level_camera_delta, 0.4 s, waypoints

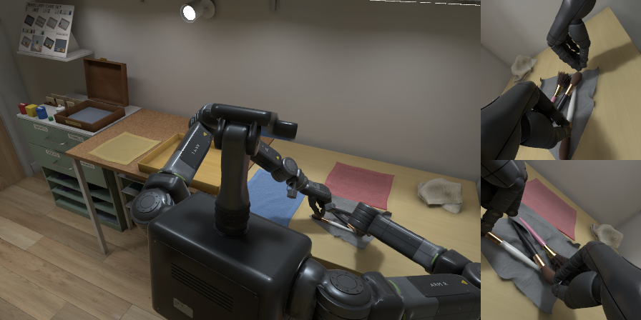R 393 795 799, 9 98 15, 52 -17 84, 0, tips 15 42 124, 21 51 126, 4 50 125, -13 51 122, -28 53 109. L 282 792 887, 20 98 -2, -98 21 9, 0, tips 15 -39 125, 17 -49 125, 6 -44 72, -10 -40 63, -21 -39 57. Base. Camera 1602, 0 54 84, 100 1 0

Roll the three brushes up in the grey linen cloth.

R498516494500501500500t501503499i500497499m500500500r500501500l500501500 L512516488500500500501t500495499i500497501m500500501r500500501l500501501 B500500500
